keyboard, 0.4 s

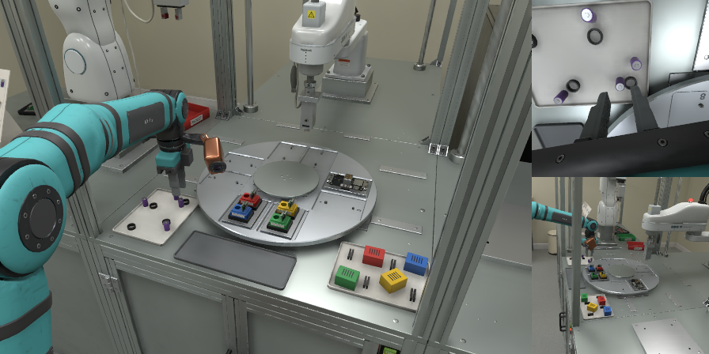R -230 581 857, 0 100 0, 20 0 98, 28. Base. Camera 647, 0 54 84, 100 0 0

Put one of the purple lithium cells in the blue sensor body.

> f28
